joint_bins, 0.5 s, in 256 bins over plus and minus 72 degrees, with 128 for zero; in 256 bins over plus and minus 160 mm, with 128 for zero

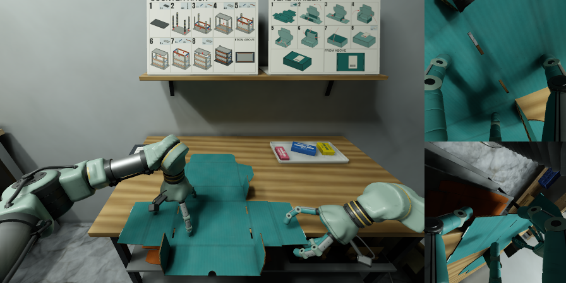R joints 51 72 -59 113 -88 70 98, 409 -245 21, 6 68 -73, -5 73 68, 80, tips 0 -48 146, 42 24 147, -42 24 147. L joints 79 27 -80 97 -139 118 119, 504 105 15, 0 0 -100, 1 100 0, 142, tips 0 82 147, 71 -41 147, -71 -41 147. Torso joints 282. Base. Head 0 31. Camera 113 -2 520, 86 0 -52, 0 -100 0

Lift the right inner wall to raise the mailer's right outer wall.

140 125 132 134 125 138 141 145 128 128 128 128 128 128 128 128 128 128 128 128 128 128 128 128 238 128 128 128 128 128 128 128 127 128 128 128 128 128 128 128
